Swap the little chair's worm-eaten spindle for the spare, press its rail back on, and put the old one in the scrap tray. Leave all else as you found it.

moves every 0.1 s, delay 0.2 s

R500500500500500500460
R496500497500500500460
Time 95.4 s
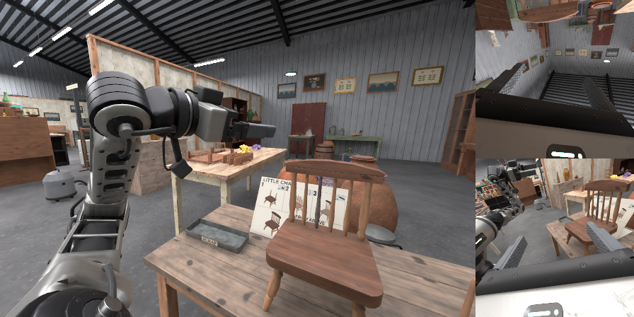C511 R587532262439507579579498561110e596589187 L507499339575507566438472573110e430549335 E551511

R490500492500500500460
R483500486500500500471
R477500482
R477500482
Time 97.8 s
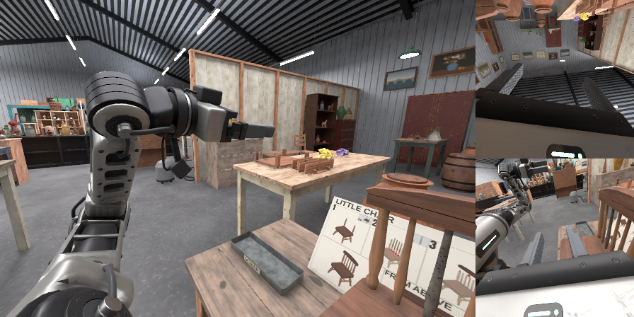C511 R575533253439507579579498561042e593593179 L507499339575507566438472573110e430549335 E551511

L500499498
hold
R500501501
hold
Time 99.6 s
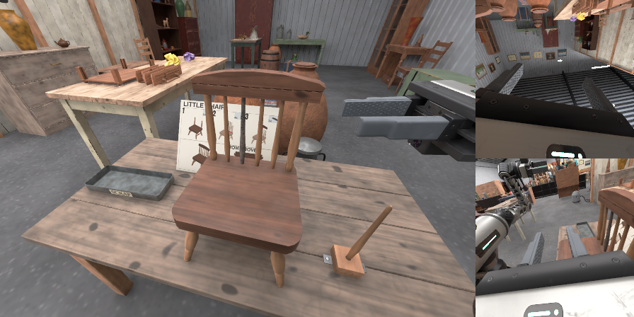C538 R533521299401507512511498599042e598581262 L424487311505507600404472507110e373538253 E506538

hold
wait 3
Le502501506
Le503504512
Le505505517
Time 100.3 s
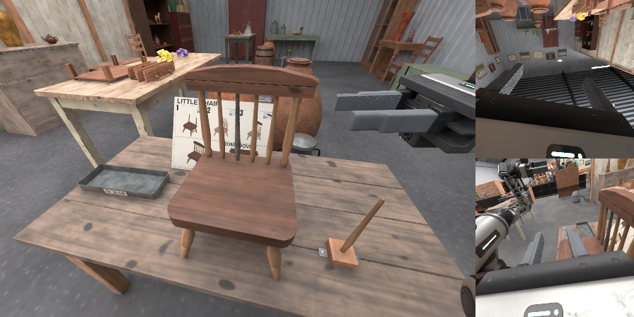C538 R533521300401507511511498599042e598581262 L423487311504507600404472506110e373538253 E505538

Le506505519
Le508506523
Le509505523
R500499501 L501501501499500500460e509503521
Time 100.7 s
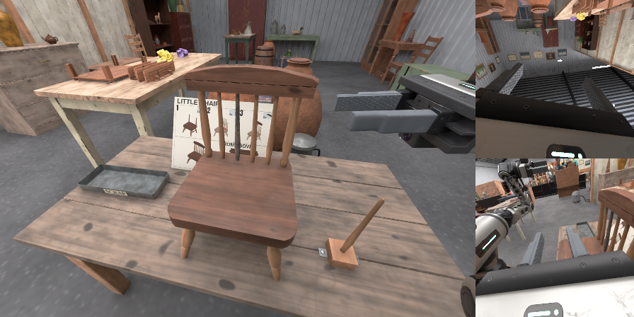C538 R533521300401507511511498599042e598581263 L423487311504507600404472506110e376540261 E505538

R497496505500500497500 L507504503497500499460e501495505
R493491509499500494500 L515508506495501498460e495487492
R490486515498501491500 L523514510492502497460e496481494
R487481521498501489500 L530518513489503496500e502479509
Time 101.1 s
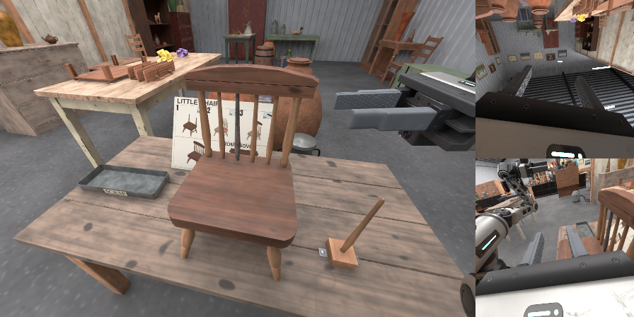C538 R532520301401510511510498599042e598577266 L425488312505509599404473507070e377538264 E505538

R484476526498501486500 L538523516486503496500
R481473529498501483500 L544526518485503495500
R480473531497501482500 L546529519485503495500
R481475532497502482500 L544531518486503496500e512478514
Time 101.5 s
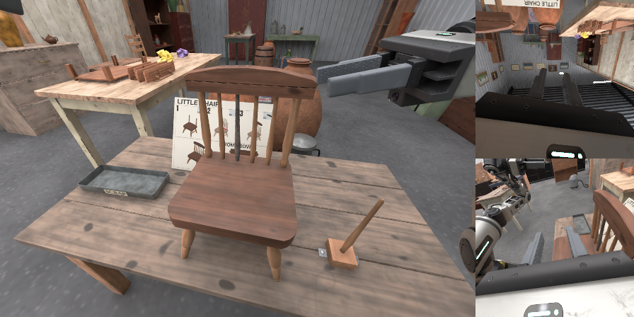C538 R526512311405528511511499599042e597557281 L439497318509526596403480515030e383531276 E505538

R482481534497503482500 L542533516488502497500e506478506
R484489536498503482500 L539535514489502496500e515492516
R487501542498504483500 L540538515491502496500e523506526
R489509543498504483500 L537539514493501497500
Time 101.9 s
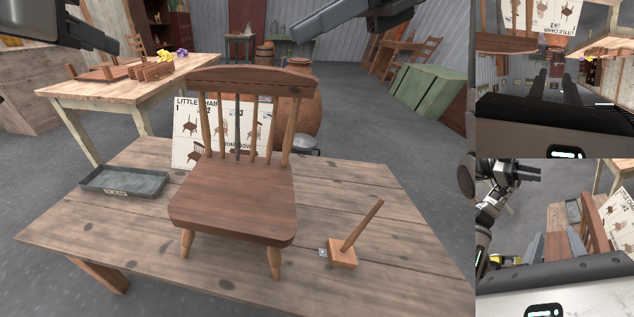C538 R518502325416553511513501599042e587532292 L458510325514543589403489521030e390525285 E505538

R490513539498504485500 L535540512495500498500
R492513533498504487500 L534541511496500499500
R495511525499504491500 L534542511496500499500
R497507517500502494500 L533542511496500499500
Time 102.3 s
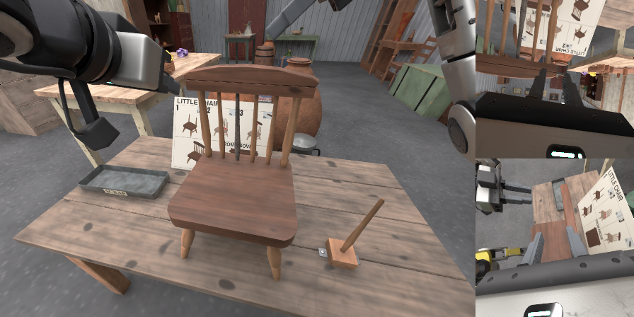C538 R514504340429570512518501598042e579522295 L472525330516551585403495522030e398528293 E505538

R498504509500501497500 L533542511496500499500
L532541510497500499500
L530536509497500498500
L525531508
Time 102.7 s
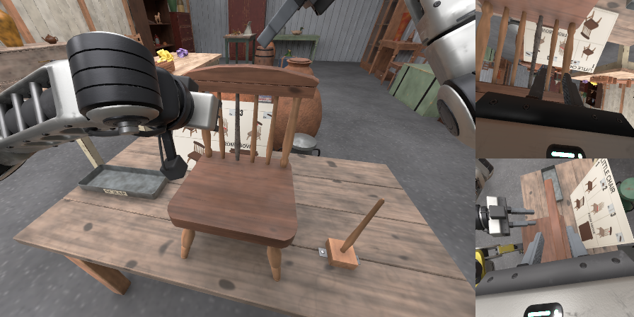C538 R512508348437577513521500598042e572516295 L488545335517556581402497522030e413539302 E505538

L518523506498500499500
L512515503
L506507501499500500500
hold
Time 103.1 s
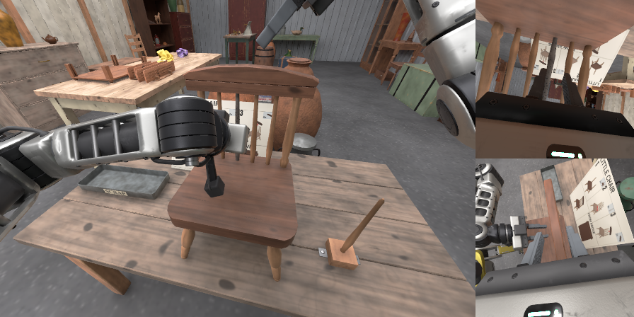C538 R512508348437577514522500598042e572516295 L497557338517558579402500521030e419545304 E505538

hold
L500499500
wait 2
R495506501 L501504505
R488512503 L502508511e499499500
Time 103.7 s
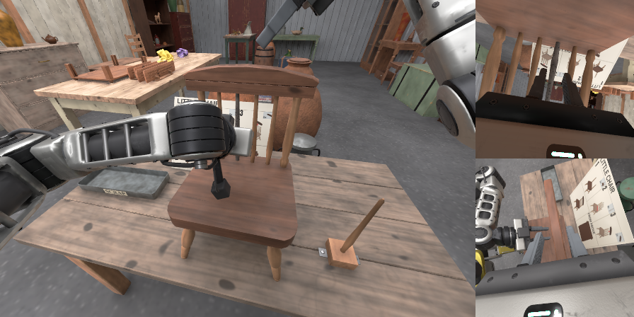C538 R512508348437577514522500598042e572516295 L498558339517559579402500521030e420545304 E505538

R481520505 L503513517e499502499
R478526505 L504515520
R482529503 L505516521
R489529502 L505515520
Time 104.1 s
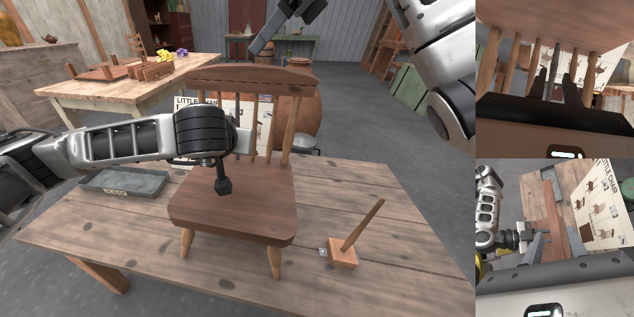C538 R507514349437577514522500598042e570521297 L499562344517559579402500521030e420546304 E505538

R496523501 L504512516
R499517500 L502509511
R500510500 L501505506
hold
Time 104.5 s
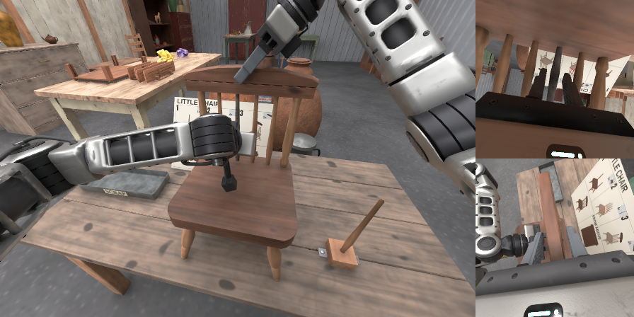C538 R502525350437577514522500598042e571529297 L501568352517559579402500521030e421549303 E505538

hold
R500500500500500500460 L499499500500500500470
R500500500500500500460
R500500500500500500467
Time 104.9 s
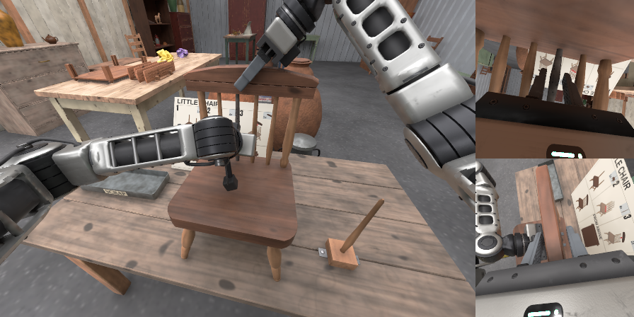C538 R502527350437577514522500598042e572529297 L501569353517559579402500521030e421549303 E505538

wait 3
R500497500
R500494500
R500489500
R500488500
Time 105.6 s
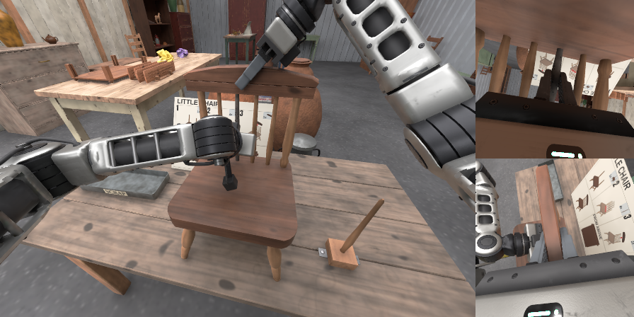C538 R502527350437577514522500598022e571529297 L501569353517559579402500522015e421549303 E505538

R500485500
R500481500
R500476500
R500473500
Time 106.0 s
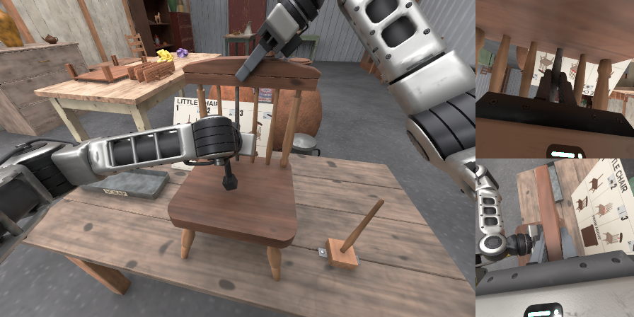C538 R502521350437577514522500598022e569524297 L501569353517559579402500522015e421549303 E505538

R500474499
R500478499
R500484500
R499490500
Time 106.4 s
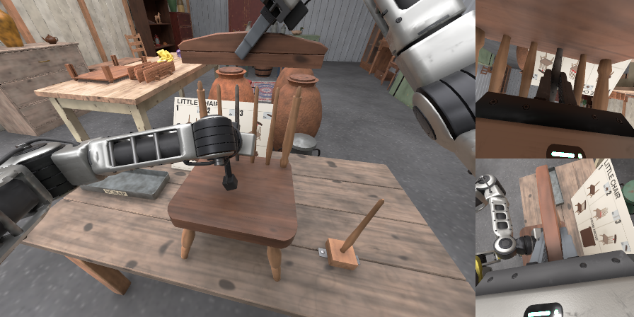C538 R503510350437577514522500598022e566515296 L501569353518559579402500522015e421549303 E505538

R500495500
hold
hold
hold
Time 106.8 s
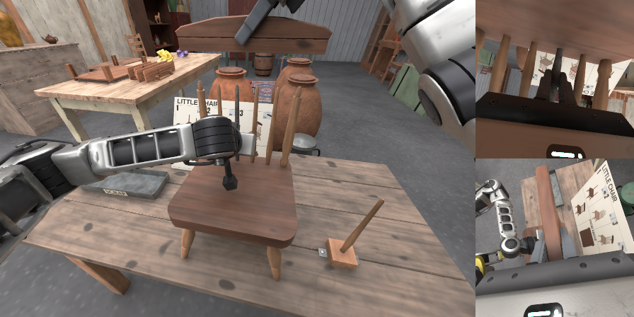C538 R502507350437577514522500598022e565512296 L501569353518559579402500522015e421549303 E505538

L500492500
L500484499
L499478497
L498479491
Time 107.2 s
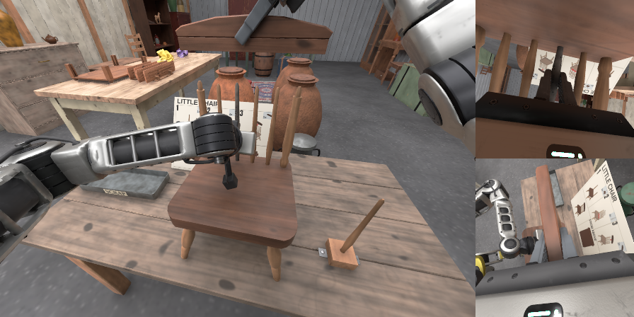C538 R502507350437577514522500598022e565512296 L501565352517559579402500521015e421547304 E505538

L492484477500501501500
L484490467499502503500
L471492475496505508500
L461490487493508513500
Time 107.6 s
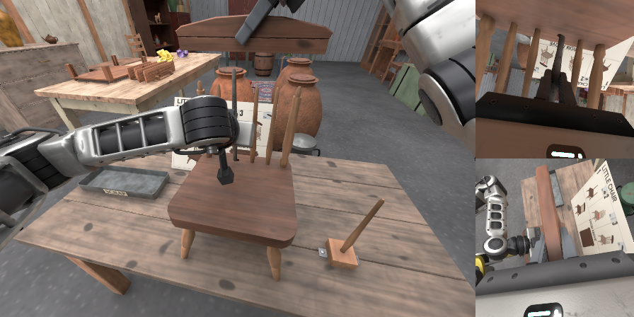C538 R503507350437577514522500598022e565512296 L498559344517559579403498523015e418544303 E505538

L455490494492510515500
L454490496493510515500
L454490497493510515500e465481477
L455490497493510515500e470482477
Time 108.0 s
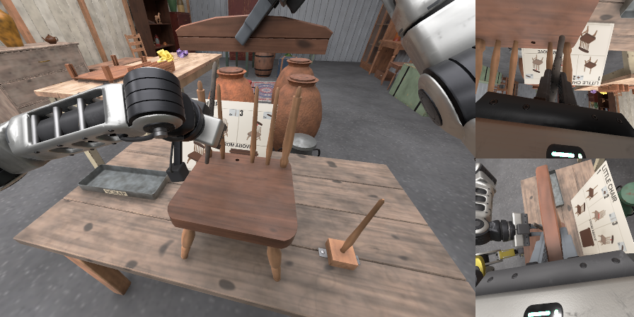C538 R503507350437577514522500598022e565512296 L480555340514570570409482536015e403538296 E505538

L455492499493509515500
R499500499 L455496501493509515500
R498505496 L456501503492510515500
R497511491 L457505506493510515500
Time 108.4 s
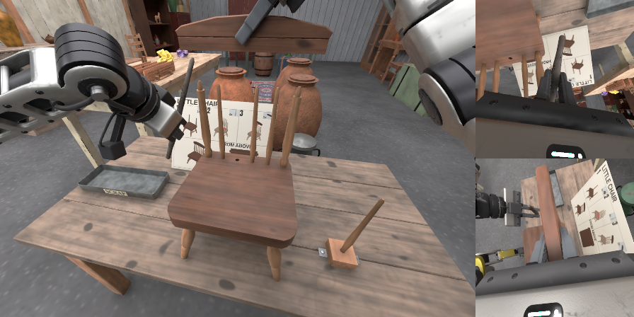C538 R502507350437577514522500598022e565513296 L460551340507579561421467551015e392532286 E505538

R495519485e511526504 L458510510493510516500
R492525478 L458514512493509516500
R491533474 L459519514493509516500
R492539472 L460523516493509515500
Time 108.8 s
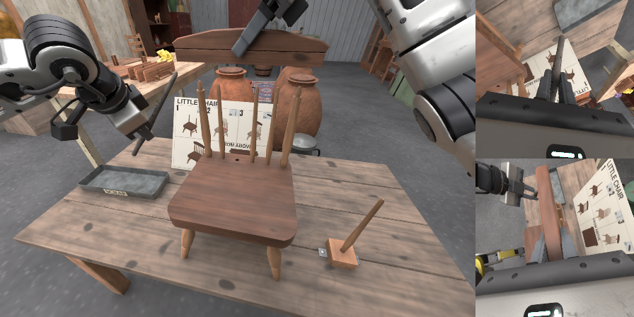C538 R500514344437577514522500598022e569522297 L442555344496585552438457566015e386532280 E505538

R494543473 L460525519493509515500
R496545474 L460526520493510516500
R497545474 L460527520493510516500
R496545474 L461527519493509516500
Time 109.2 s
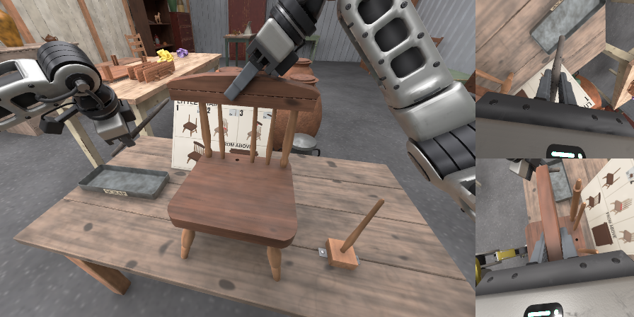C538 R497532332437577514522500598022e577539296 L425566352483588544458453578015e384534278 E505538

R496545474 L461526520494509516500
R497545475e510535487 L461526520494510515500
R497544476 L461526520493510515500
R497541477 L461525521493509516500
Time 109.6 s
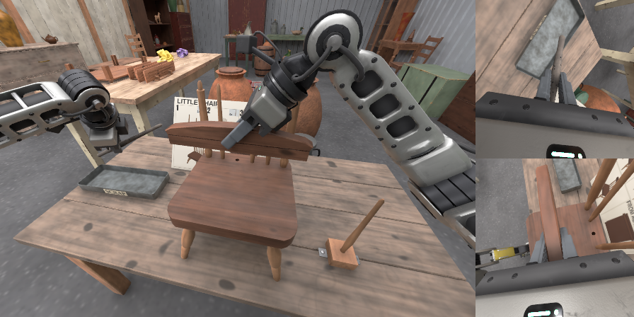C538 R495552321437577514522500598022e583553291 L408577360469587538481455587015e385537279 E505538

R497535481 L461525521494509516500
R498528486 L462525520494510515500
R499523492 L465523519494509514500
R500519496 L471519517495507512500
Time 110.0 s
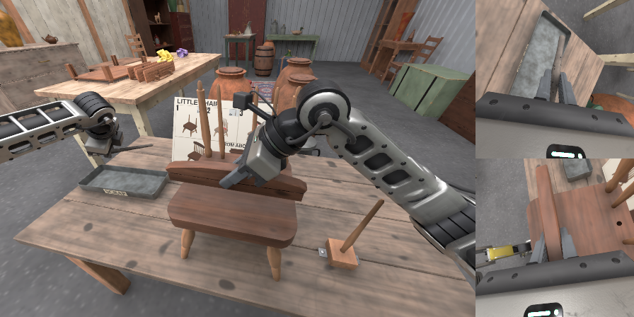C538 R494566314437577514522500598022e586562286 L393587368456583535500461592015e388539282 E505538

R501517499 L479514512497506509500
R500513499 L487508508498504506500
R500507500 L494504505
R500502500
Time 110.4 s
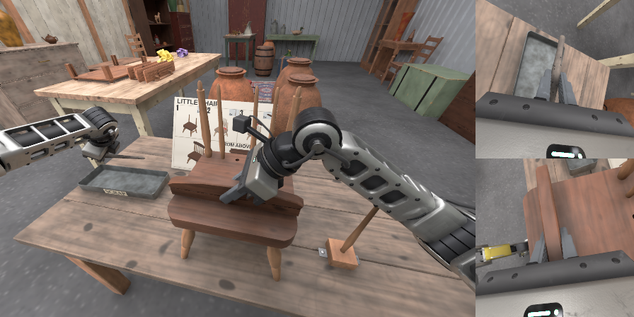C538 R494575312437577514522500598022e588568282 L381595374446577534515469594015e392542286 E505538

hold
hold
hold
R500500500500500500520
hold
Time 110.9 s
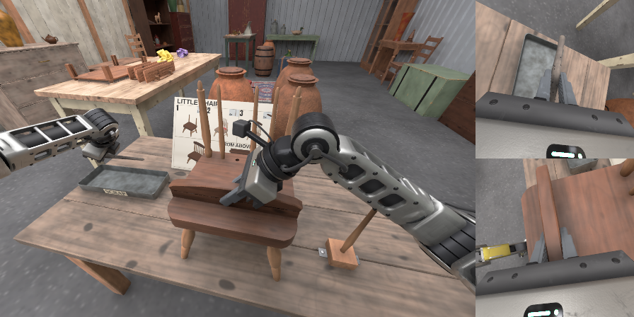C538 R494575312437577514522500598022e588568282 L380595375446577534516469594015e393542287 E505538

hold
hold
R500499500
R500492500
R501483500
